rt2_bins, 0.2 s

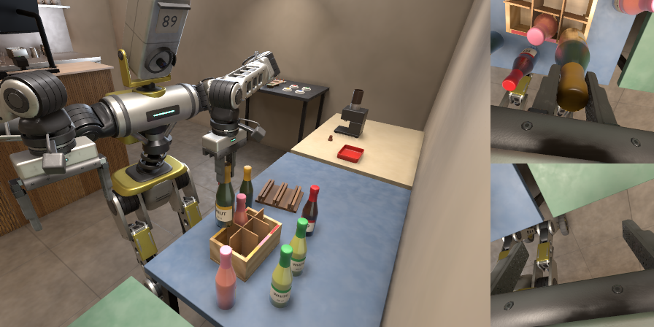R 360 -350 341, 0 0 -100, 0 -100 0, 110. L 424 -27 300, 0 0 -100, 11 -99 0, 28. Base. Camera 847 -430 663, -58 65 -49, 73 68 4

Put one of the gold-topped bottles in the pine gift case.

0 128 128 128 128 128 128 0 133 130 126 128 128 128 214 128 128 128
